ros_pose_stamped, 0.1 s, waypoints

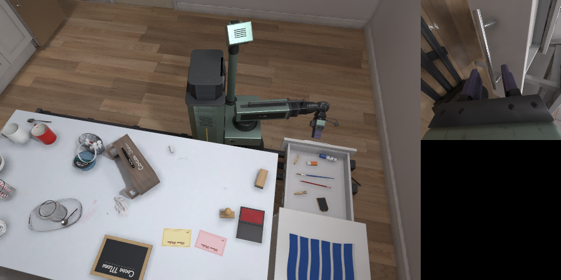R 485 -103 49, -13 -79 -60, -10 -59 80, 40. Base. Camera -90 -958 1426, -5 51 -86, 100 5 -3
pose: {position: {x: 0.4853, y: -0.1026, z: 0.0487}, orientation: {x: 0.892, y: -0.072, z: -0.037, w: 0.446}}
gripper: {position: 0.0397}
base: {forward: 0.0000, left: 0.0000, turn_left: 0.000}

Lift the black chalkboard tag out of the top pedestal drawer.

pose: {position: {x: 0.4853, y: -0.1027, z: 0.0882}, orientation: {x: 0.894, y: -0.073, z: -0.035, w: 0.441}}
base: {forward: -0.0002, left: 0.0000, turn_left: 0.000}
